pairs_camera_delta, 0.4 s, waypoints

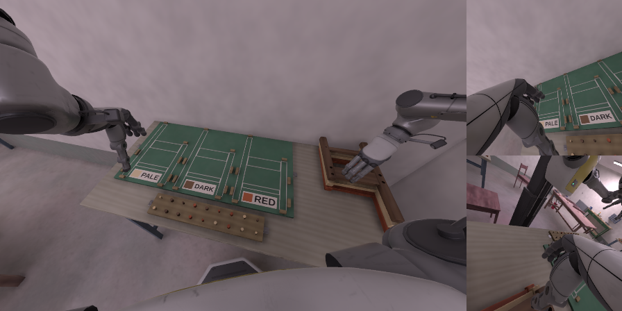R 467 64 576, -1 64 76, -87 38 -33, 79, tips 11 3 134, 25 98 136, 6 99 135, -11 99 131. L -257 -21 406, 0 65 76, 18 75 -64, 104, tips 9 10 133, 25 -112 135, 6 -113 135, -11 -113 131. Base. Camera 637, 0 -64 -77

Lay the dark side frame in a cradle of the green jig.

R: position x=+55 y=-14 z=+28 rotation rx=+0.3 ry=-16.1 rz=-19.8 grip=+1 thumb thumb_x=+0 thumb_y=+0 thumb_z=+0 middle middle_x=+0 middle_y=+1 middle_z=+0 ring ring_x=+0 ring_y=+0 ring_z=+0 | L: position x=+0 y=+0 z=+0 rotation rx=+0.0 ry=+0.0 rz=+0.0 | base forward=+0 left=+0 turn_left=+0.0
